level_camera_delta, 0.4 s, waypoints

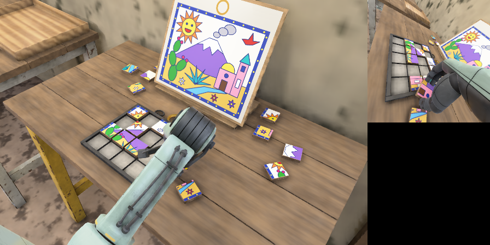R -21 613 511, 1 100 0, -17 0 99, 47, tips 20 22 148, 31 88 150, 8 88 150, -13 52 68. Base. Camera 674, 0 68 73, 100 0 0

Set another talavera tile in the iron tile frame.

R446501533499445502485t501513498i500494499m500494499r500499500 B500500500
